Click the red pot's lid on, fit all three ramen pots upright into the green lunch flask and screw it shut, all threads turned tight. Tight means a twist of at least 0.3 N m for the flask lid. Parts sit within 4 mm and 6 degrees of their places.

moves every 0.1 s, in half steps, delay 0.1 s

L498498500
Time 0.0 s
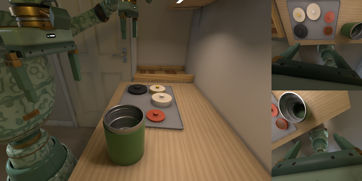C526 R453533317501600500464500407110e406478262 L493512404500600500464500407110e452481458

B501500494
R498498500 B502499479
L500500498 B504498462
B506498449
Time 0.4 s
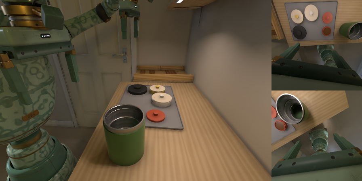C526 R451533313501600499460500408110e403478260 L495512399500600500460500408110e454481455

B507498444
B506498446
B505499457
B503499475
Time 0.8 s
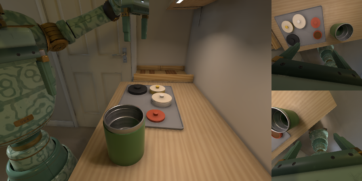C526 R443534296500600500446500416110e388478252 L501512373500600501446500416110e469481437

hold
hold
hold
hold
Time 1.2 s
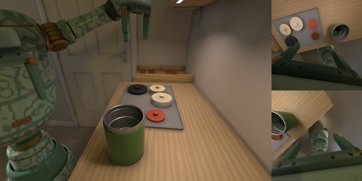C526 R442533294501600500444500417110e383478250 L501512369500600501444500417110e473481431

hold
hold
hold
L511512502500500500460
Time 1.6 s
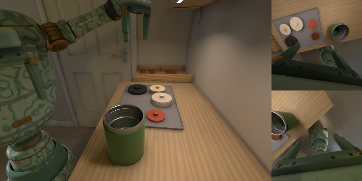C526 R442533294501600500444500417110e383478250 L501512369500600501444500417110e473481431

L521528502500500500460
L527554503500500500460
L529576505500500500480
L527594503
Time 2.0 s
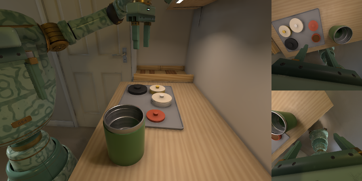C526 R442533294501600500444500417110e383478250 L506521370499600501444500417050e474485431

L525602504
L525606504498500498500
L525606504
L523606502
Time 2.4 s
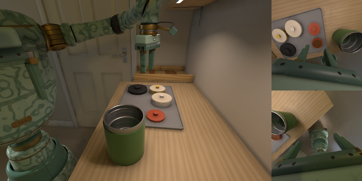C526 R442533294501600500444500417110e383478250 L512544371499600501444500417050e477497433

L523608502
L525608504
L527606503
L525596504
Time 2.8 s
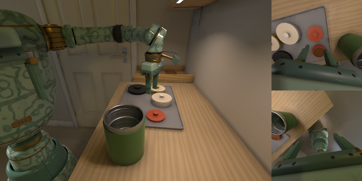C526 R442533294501600500444500417110e383478250 L517567372499600501444500417050e478507432

L523582502
L520560501
L516538501
L508518501
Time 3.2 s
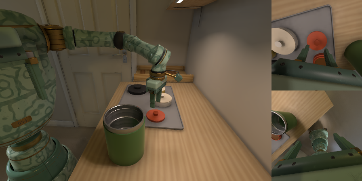C526 R442533294501600500444500417110e383478250 L522584372499600501444500417050e479515429

hold
L500498500
hold
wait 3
L498496500
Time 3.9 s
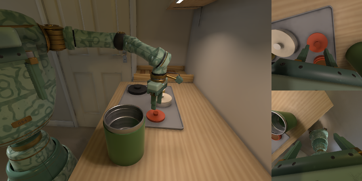C526 R442533294500600500444500417110e383478250 L523585372500600500444500417050e479517428

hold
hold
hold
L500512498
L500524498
